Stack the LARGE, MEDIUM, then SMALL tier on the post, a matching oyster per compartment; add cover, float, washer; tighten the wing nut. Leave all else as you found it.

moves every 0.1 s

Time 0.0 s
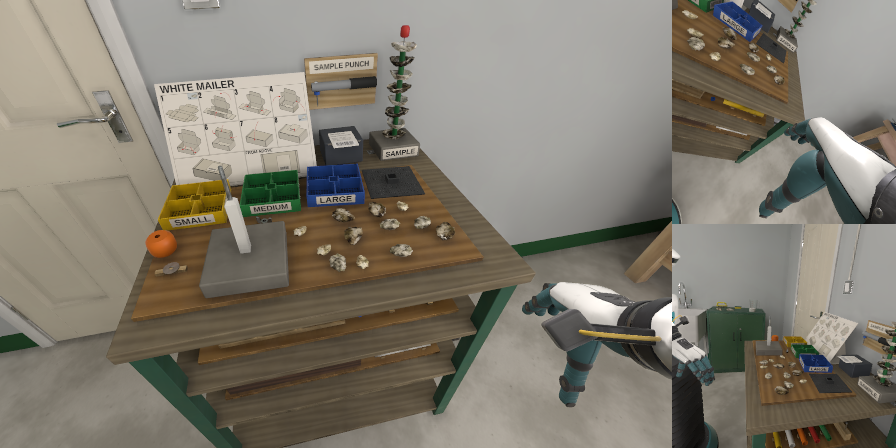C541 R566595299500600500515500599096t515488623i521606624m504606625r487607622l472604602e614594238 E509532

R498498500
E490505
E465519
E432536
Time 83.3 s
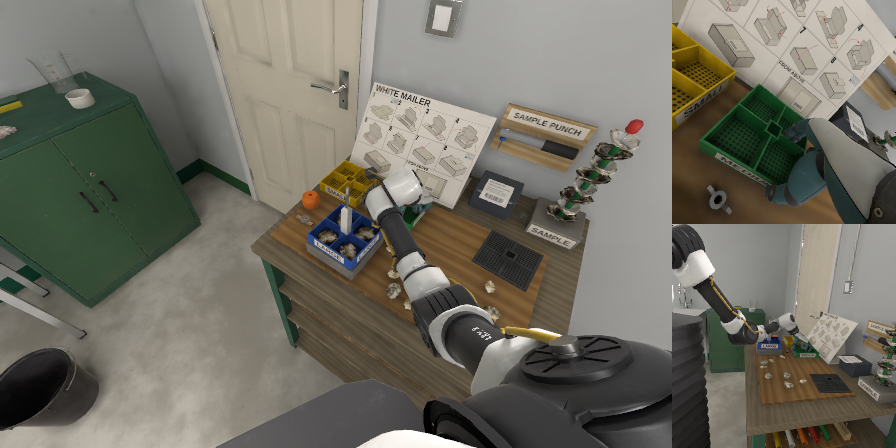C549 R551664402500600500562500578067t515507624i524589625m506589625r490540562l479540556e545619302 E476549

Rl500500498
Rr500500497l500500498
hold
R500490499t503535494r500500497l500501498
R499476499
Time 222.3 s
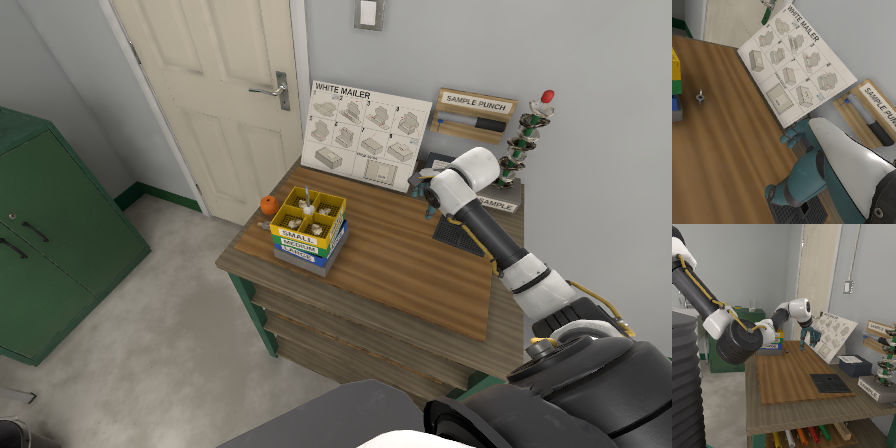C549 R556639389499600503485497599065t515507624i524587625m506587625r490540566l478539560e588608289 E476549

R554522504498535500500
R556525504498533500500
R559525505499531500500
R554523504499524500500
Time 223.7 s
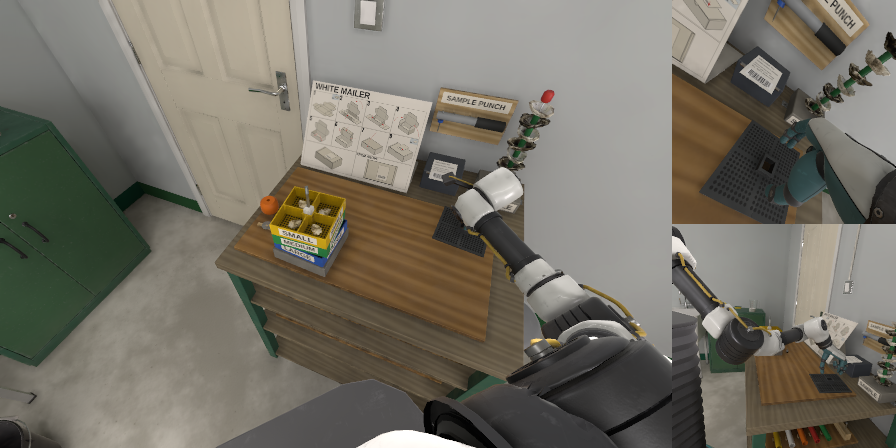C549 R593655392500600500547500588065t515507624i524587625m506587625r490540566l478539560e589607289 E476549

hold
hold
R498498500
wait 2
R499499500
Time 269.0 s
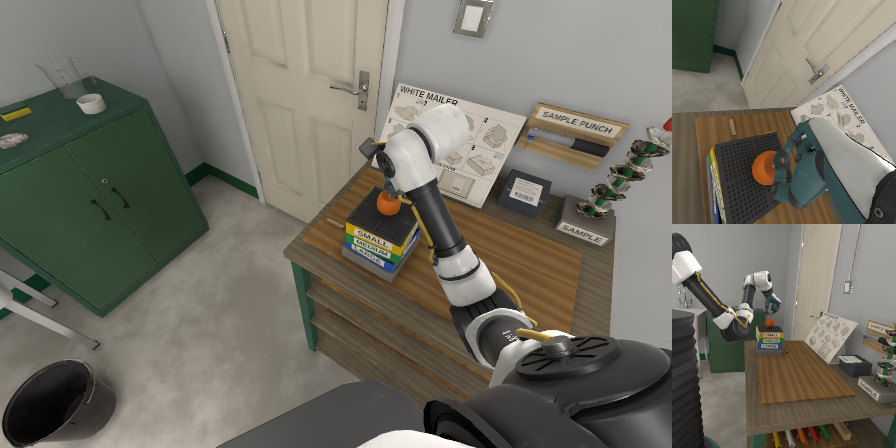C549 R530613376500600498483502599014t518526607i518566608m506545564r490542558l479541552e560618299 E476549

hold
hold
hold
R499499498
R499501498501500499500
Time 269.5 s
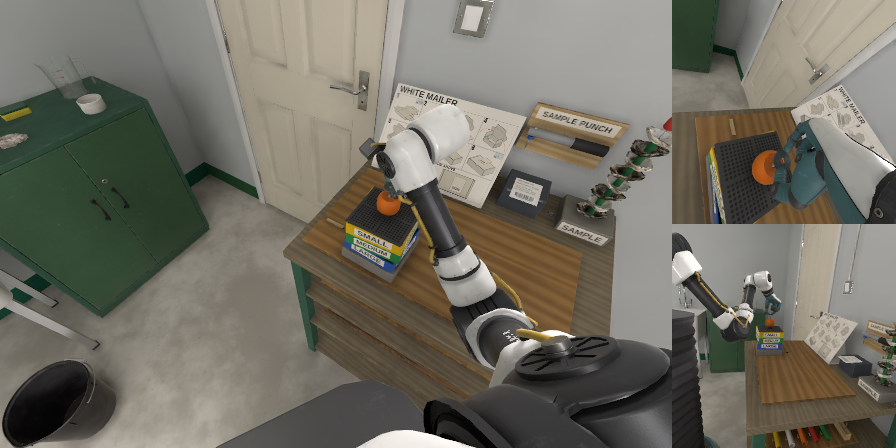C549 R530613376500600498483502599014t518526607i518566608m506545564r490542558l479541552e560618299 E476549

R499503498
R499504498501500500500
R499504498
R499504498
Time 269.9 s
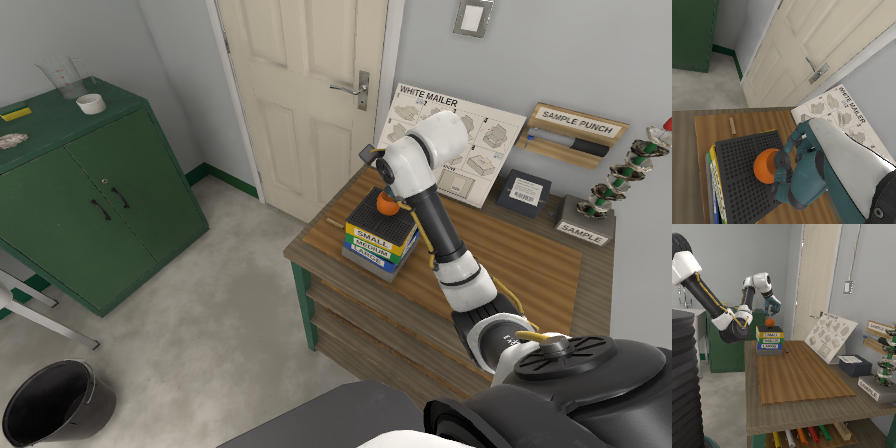C549 R530615375501600499483501599014t518526607i518566608m506545564r490542558l479541552e561619297 E476549

R498504499
R498505499
R499505499
R499504499
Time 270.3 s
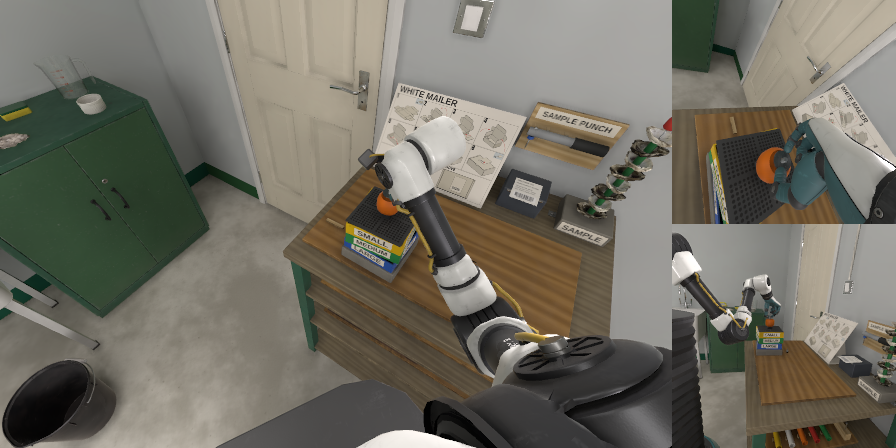C549 R530618375501600499483501599014t518527607i518566608m506545564r490542558l479541552e561620296 E476549

R499504499
R499504499
R499503499
R499501499
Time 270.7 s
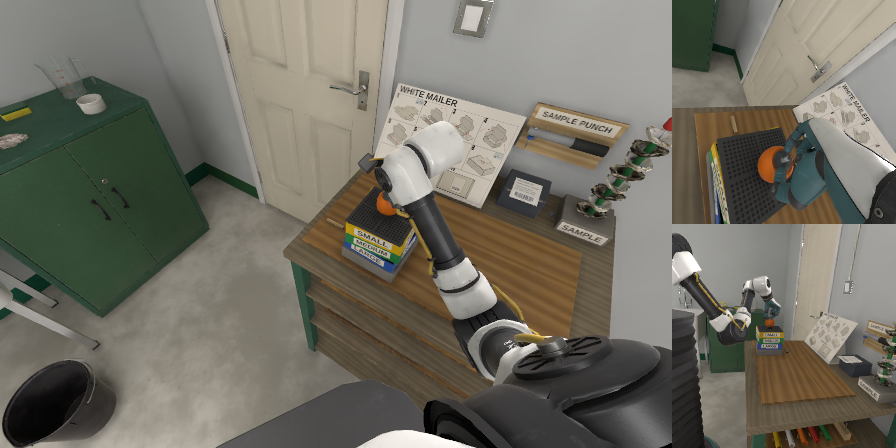C549 R530620375501600499483501599014t518526607i518566608m506545564r490542558l479541552e561620295 E476549

hold
hold
Rt500501499i500497499
Rt500500501i500499500
Rt500498500i500502500
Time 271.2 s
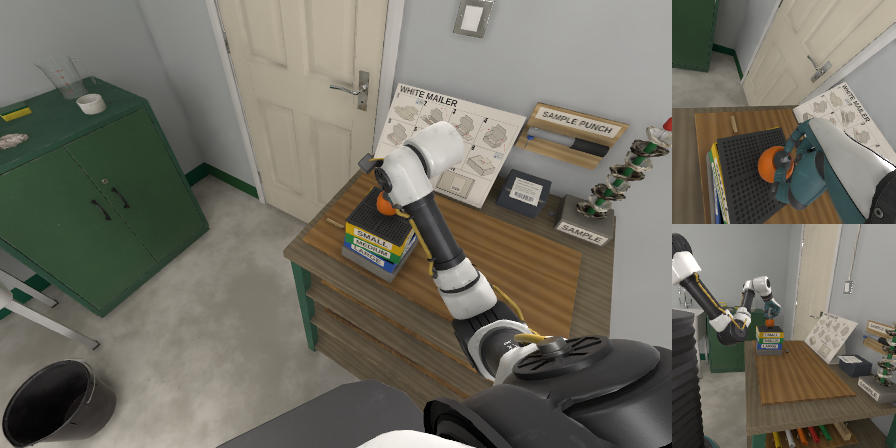C549 R530620375501600499483501599014t518526607i518566608m506545564r490542558l479541552e561620295 E476549

Rt500495501i500505500
Rt499494499i499508500m500499503r500500502l500500502
Rt499495500i499508500m500499505r500498503
Rt499497499i498506500m500500506r500499506l500499505
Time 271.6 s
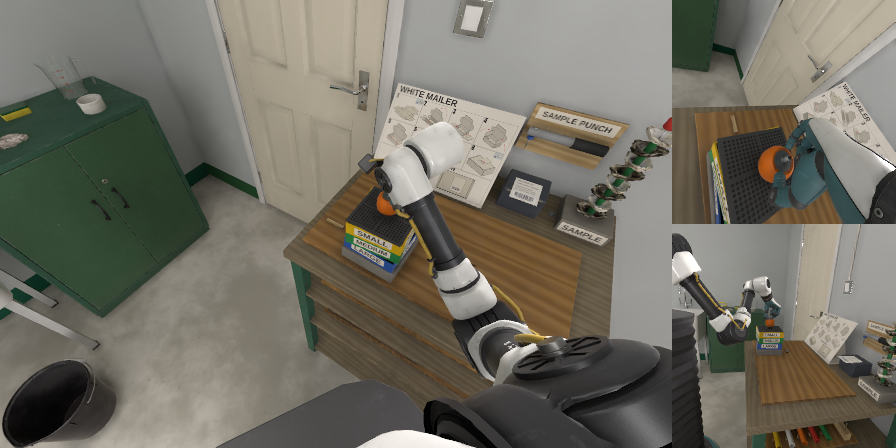C549 R530620375501600499483501599023t517520607i517573608m506544568r490541560l478541554e561620295 E476549

Rt499500500i499501500m500500506l500499503
Rt500501500i500499500m500500505r500500504l500500503
Rt500501500i500498500l500500502
R499497499m500500502r500500502
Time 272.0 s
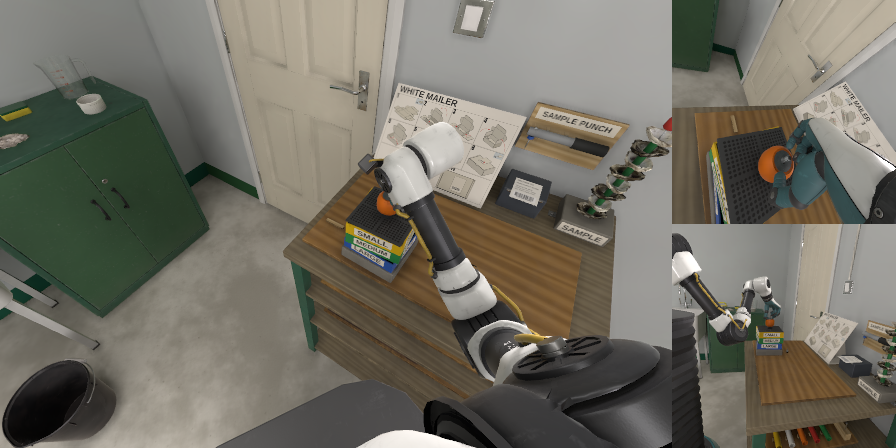C549 R530620375501600499483501599023t516521607i516573608m506544573r490540564l478540557e561620295 E476549

hold
R499491499l501500501
R499483499
R499476499
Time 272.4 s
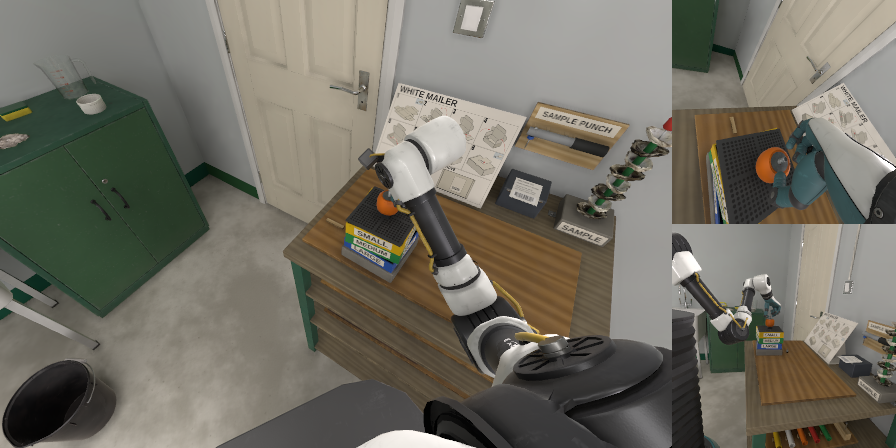C549 R530616375501600499483501599022t516521607i517573608m506544574r490540566l479540559e561620296 E476549

R499474499l500499501
R499479499
R499487499
hold
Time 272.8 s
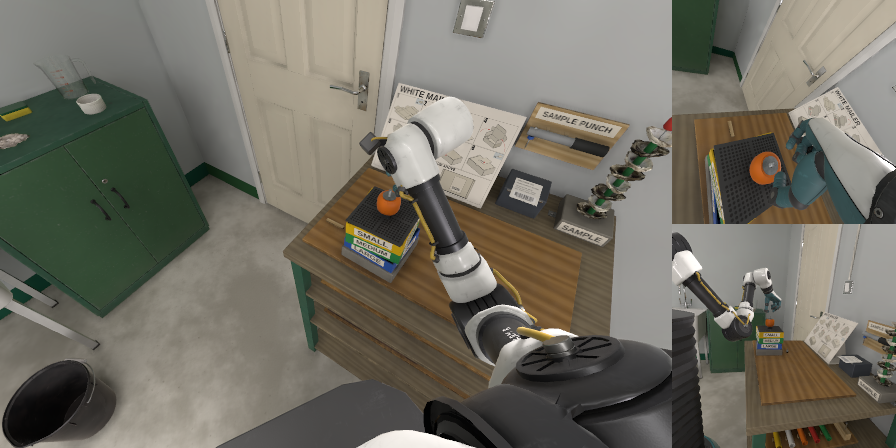C549 R530610375501600499483501599022t516521607i517573608m506544574r490540566l478539560e560617301 E476549

Rl501500500
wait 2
Rt500500501i500501502m500500501
Rt501495508i500508510m499500512
Rt501484516i501520517m498509532
Rt500473516i505527514m499538547
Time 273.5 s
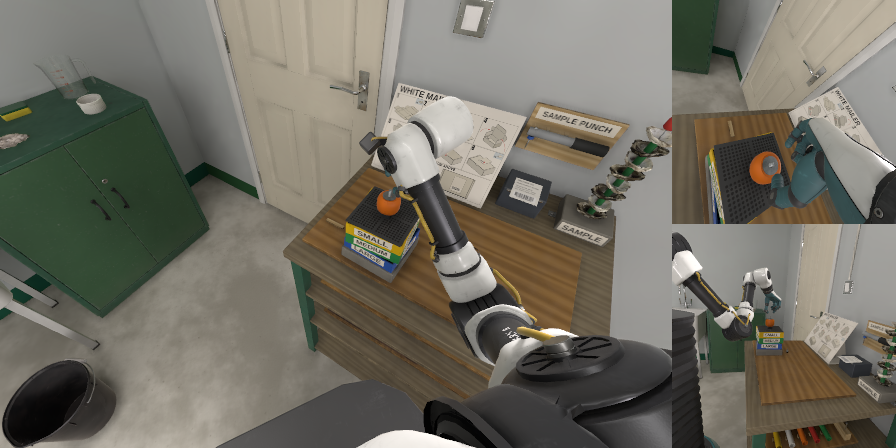C549 R530610375501600499483501599027t517518611i516578615m506543581r490540566l479539560e560617301 E476549

Rt501473509i507522506m501560538
Rt499482501i506509501m502546519
Rt498492498i503504499m502528502
Rm500511499
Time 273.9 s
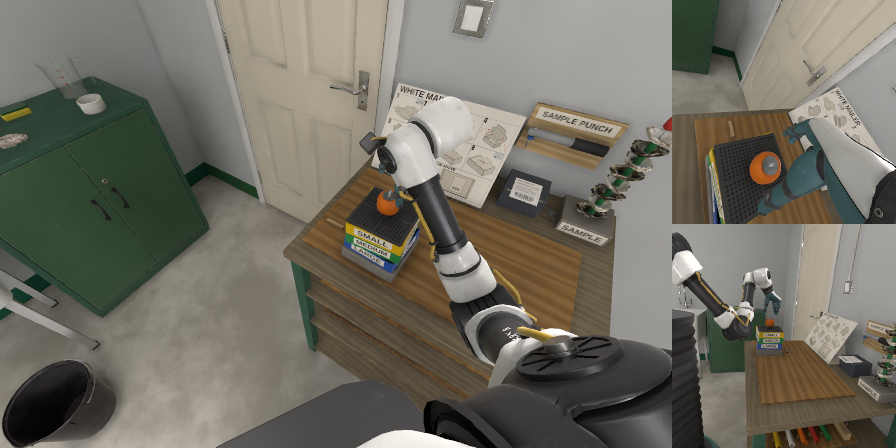C549 R530610375501600499483501599096t517489623i523603625m506599626r490540566l479539560e560617301 E476549

hold
hold
R508491501499494500500t500512501i500486501m500488500
R518484502498488500500m500488500
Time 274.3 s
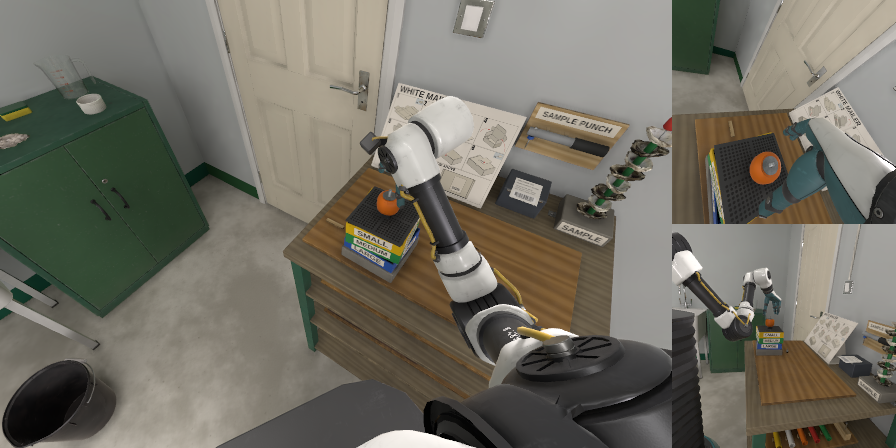C549 R531609375501600499481501598096t515490624i523602625m506603625r490540566l479539560e563616301 E476549

R528479503495481499500t500515501i500487500m500488500
R531478502491477499500t500512500i500490500m500488500
R531478500489473498500t499513500i500489500m500488500
R529479499489471497500t500513500i500488500m500488500
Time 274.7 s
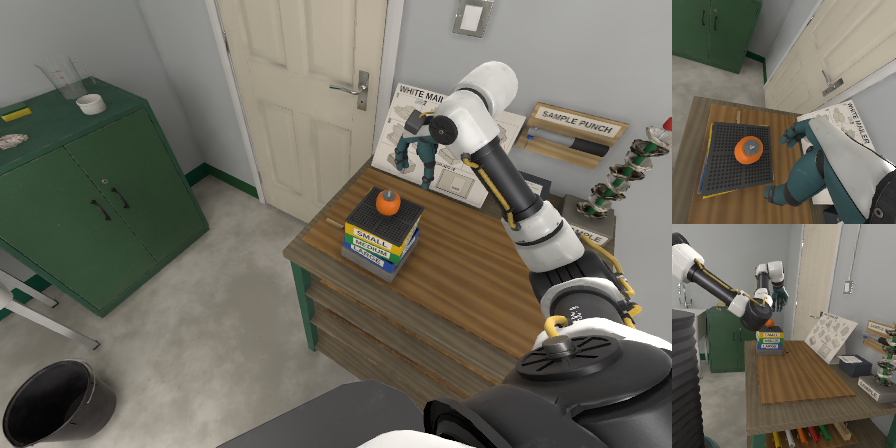C549 R541603376504600491459509591067t515506624i523587626m506588625r490540566l479539560e588595304 E476549

R528483497490470496500t500512500i500489500m500488500
R527487496491469496500t500510500i500489500m500488500
R528491494493469497500t500508500i500495500m500495500
R529494492496468499500t500502500i500496500m500495500
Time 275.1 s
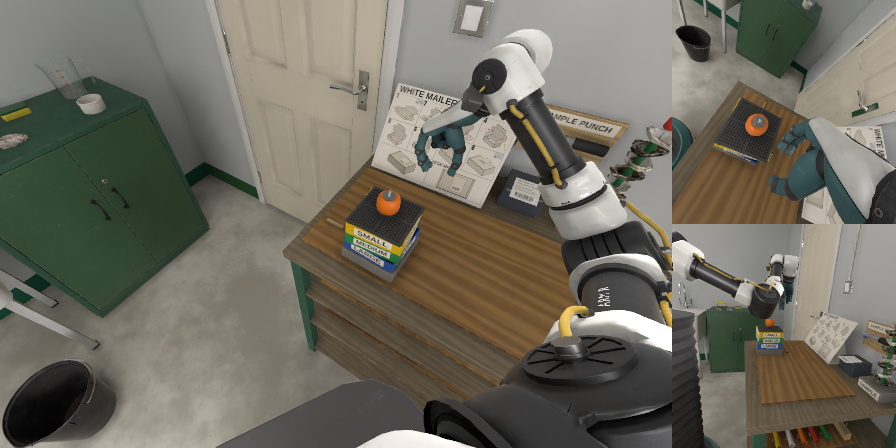C549 R554598375516597482425524561036t515521624i523572626m506573625r490540566l479539560e593584307 E476549

R530497489498468501500t500503500
R530501486499468503500i500497499m500497499
R528504484499468506500t500506499i500495499m500496499r500500497l500500498
R527507482499469508500t500502500i500499500m500499500r501500500l500501500
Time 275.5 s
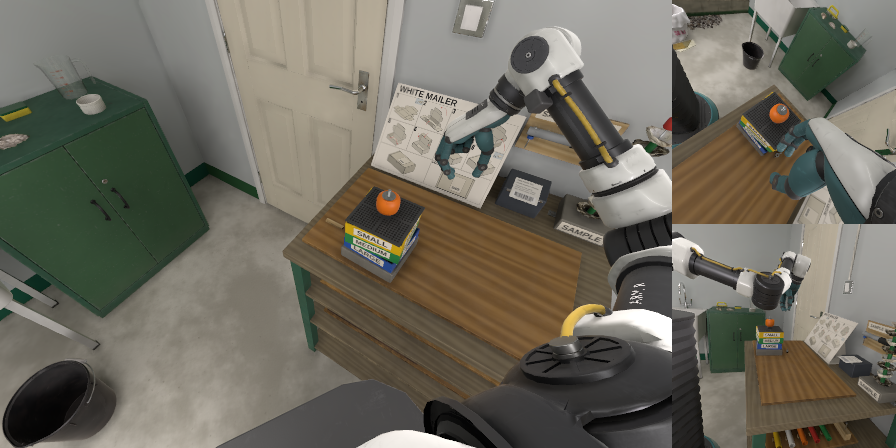C549 R565598370519597487405522524030t515524624i523568625m506569625r490540565l479539559e601574303 E476549

R525510482499469510500t500499500i500501501r500500501l500500501
R525513481499470512500t500498501l500500501
R525517479497470513500t500499500
R525520477496471512500
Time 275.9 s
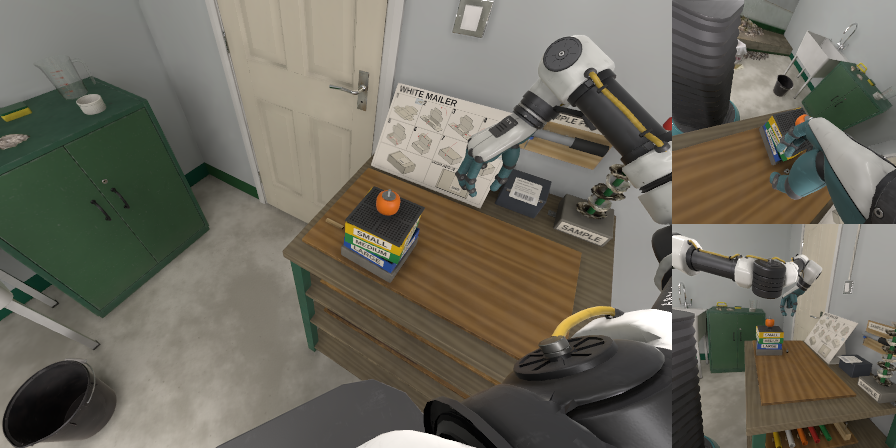C549 R575604364509599491401508485031t515524625i523570626m506569625r490540566l478539560e607566298 E476549

R522522477496474509500
R519520479497480505500
R511512486498489502500
R504504493
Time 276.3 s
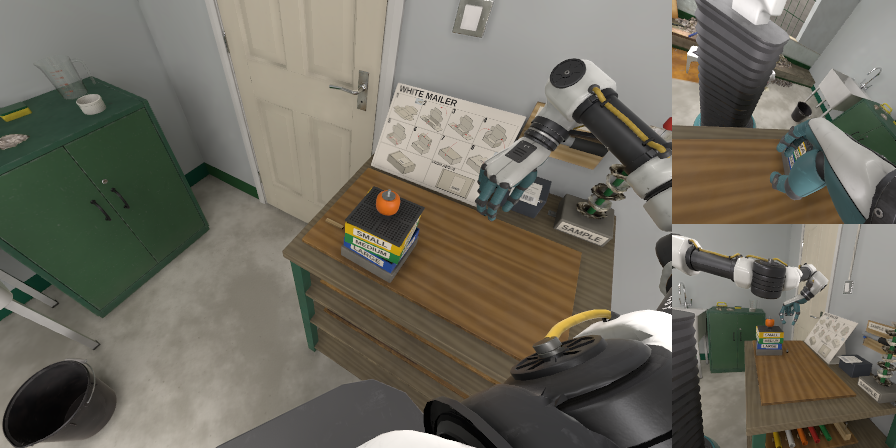C549 R582611357503599489408498460030t515524624i523570626m506569625r490540566l478539560e607567297 E476549

R499499497499499500500
hold
hold
hold
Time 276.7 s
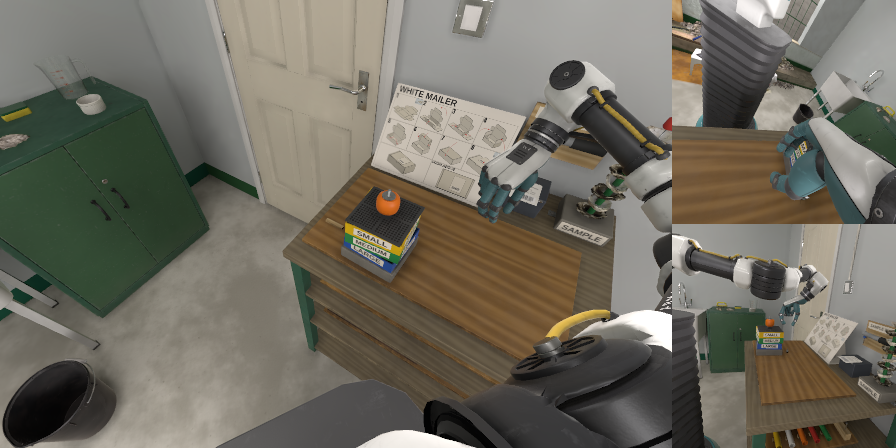C549 R582612356503599488409497458030t515524624i523570626m506569625r490540566l478539560e607568297 E476549

B503499504
B511495514
B523490527
B534486539
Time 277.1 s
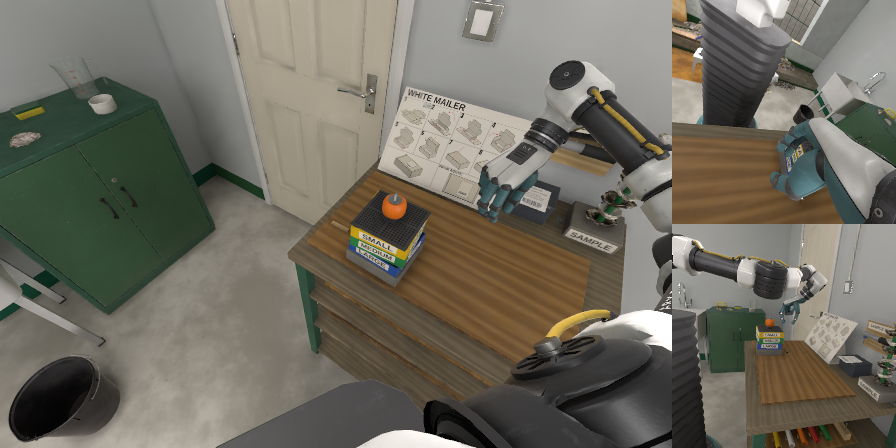C549 R583611357503599488409498458030t515524624i523570626m506569625r490540566l478539560e606568301 E476549

B540485547
B541484549
R498498501 B536485543
B528488534
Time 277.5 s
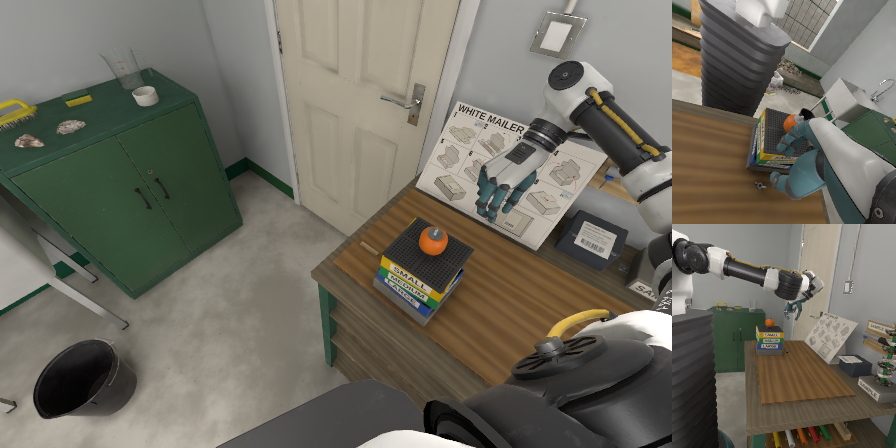C550 R582612355503599487409497458030t515524624i523570626m506569625r490540566l478539560e606568295 E476549

B516494520
hold
hold
hold
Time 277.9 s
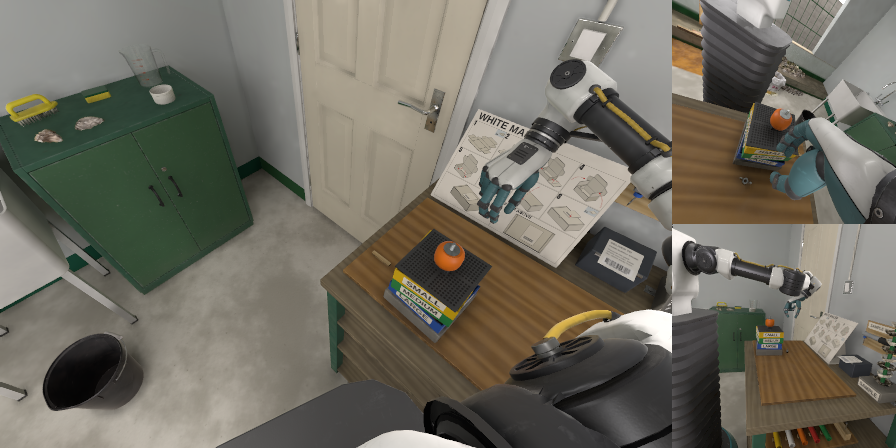C550 R582612355503599487409497458030t515524624i523570626m506569625r490540566l478539560e608566294 E476549

hold
hold
R498501503500500500500
R498499501
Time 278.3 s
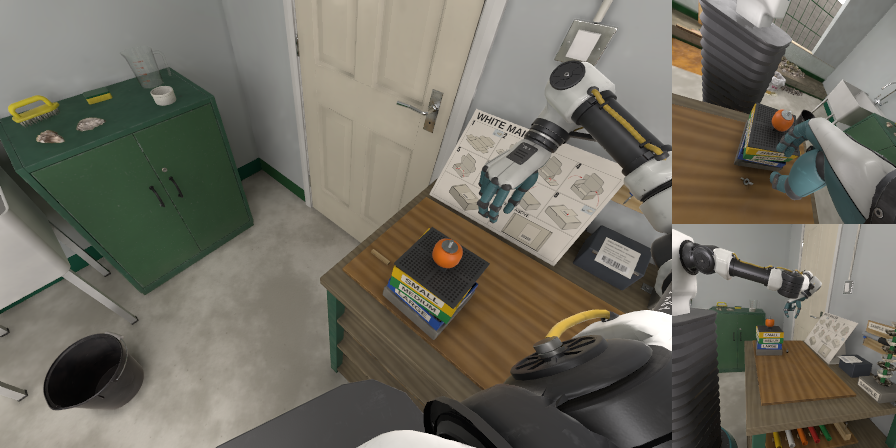C549 R583612356503599488409497458030t515524624i523570626m506569625r490540566l478539560e607568297 E476549

hold
hold
hold
hold
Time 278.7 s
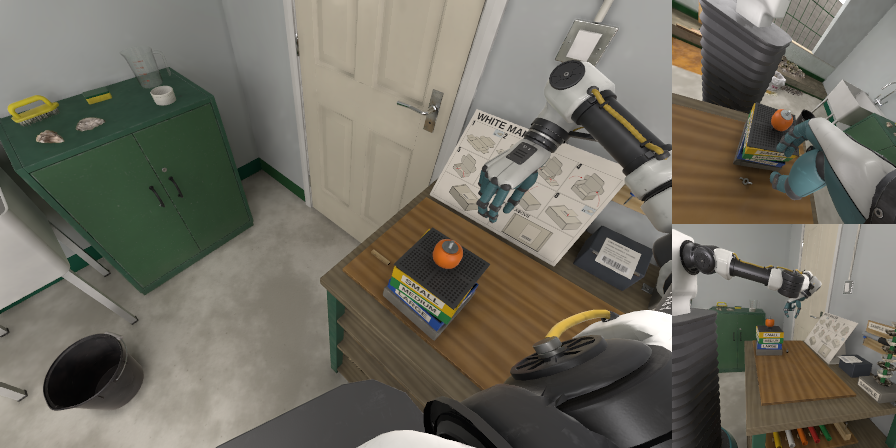C549 R582612356503599488409497458030t515524624i523570626m506569625r490540566l478539560e607568297 E476549

R500510499
R501523500
R502539499
R503549499
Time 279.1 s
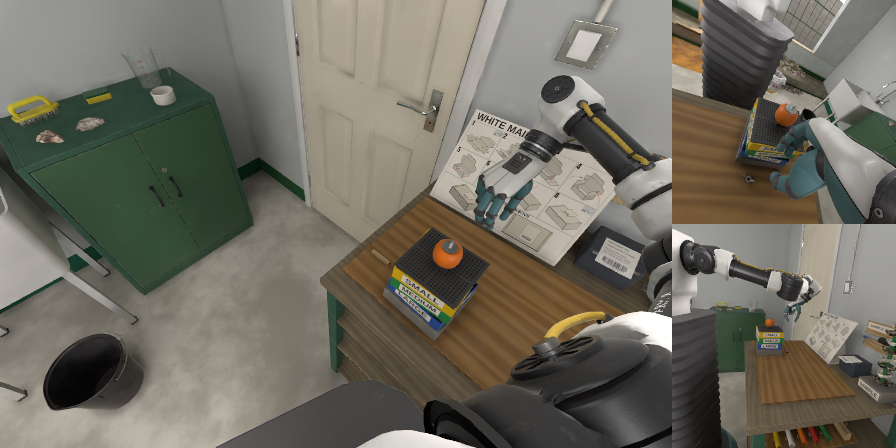C549 R583620356503599488409497458030t515524624i523570626m506569625r490540566l478539560e606572297 E476549

R502555499
R501557498
R499557497
R497555496
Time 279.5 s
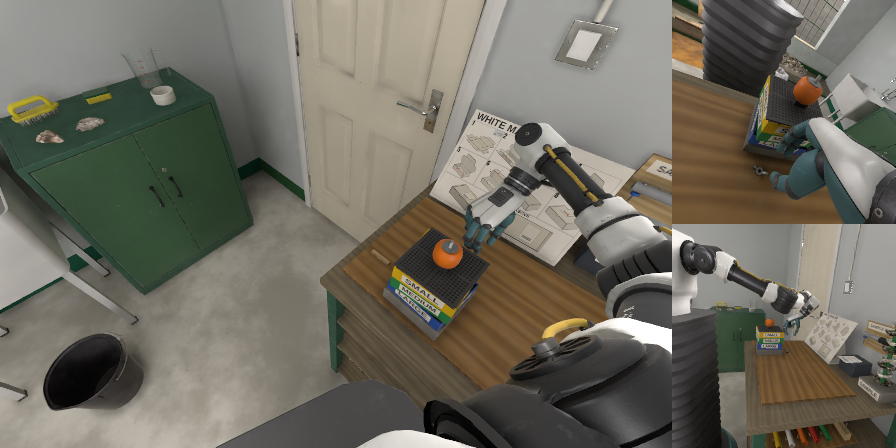C549 R584639356502599487409497458030t515524624i523570626m506569625r490540566l478539560e599586297 E476549

R495546496
R495533497501501499500
R497518498
hold
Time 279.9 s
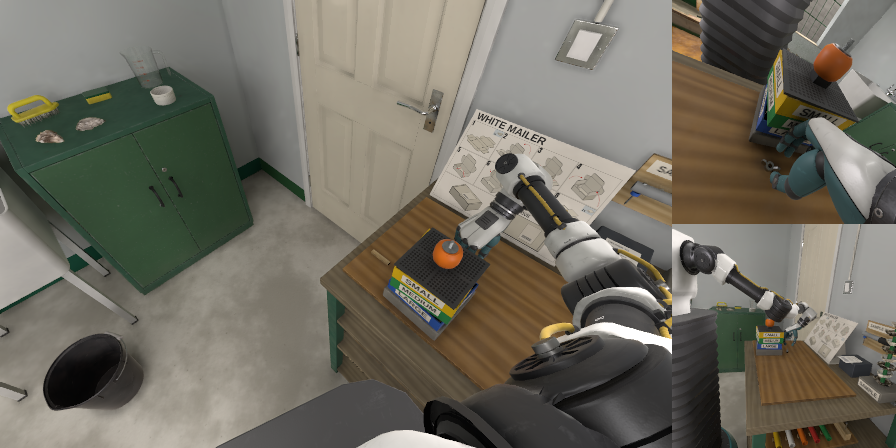C549 R583656355503599488409497459030t515524624i523570626m506569625r490540566l478539560e594595297 E476549

R499499498500500500500
hold
R499498499
hold
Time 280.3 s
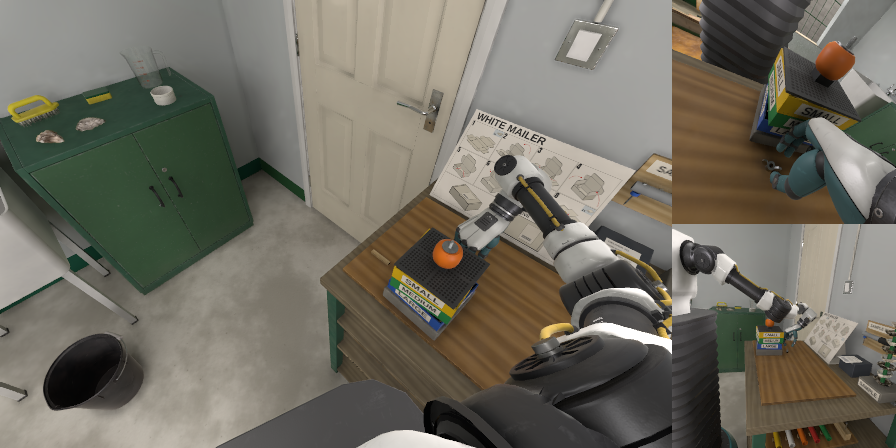C549 R583657355503599488409497459030t515524624i523570626m506569625r490540566l478539560e594595297 E476549

hold
hold
R499504497
R500510496
R500517496
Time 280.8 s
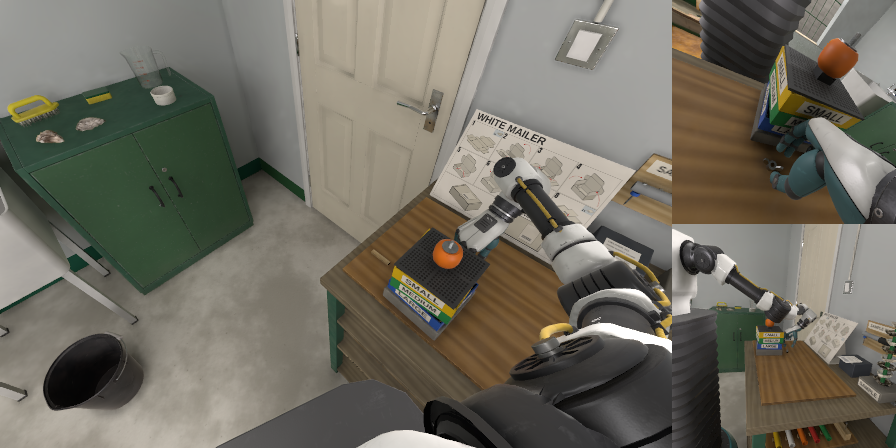C549 R583659355503599488409497459030t515524624i523570626m506569625r490540566l478539560e593596297 E476549

R500519497500499500500
R499517498
R499513498
R499506499
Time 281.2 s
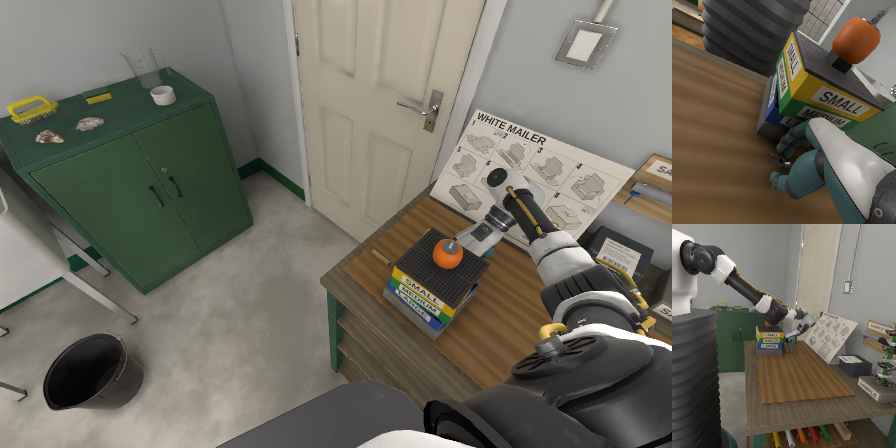C549 R583666354503599487409497458030t515524624i523570626m506569625r490540566l478539560e589600298 E476549

hold
Rm500501500
Rm501501500
hold
Rt500505500i500493499m500496500
hold
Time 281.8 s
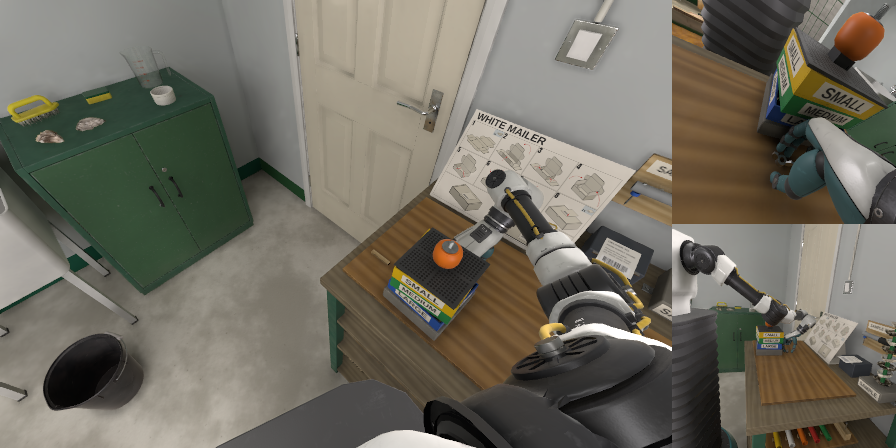C549 R583667354503599487409497458029t515525624i523568626m506568625r490540566l478539560e588600298 E476549

Rm500495500
Rt500504500i500496500m500495500
Rt500504500i500497500m500495500
Ri500496500m500495500
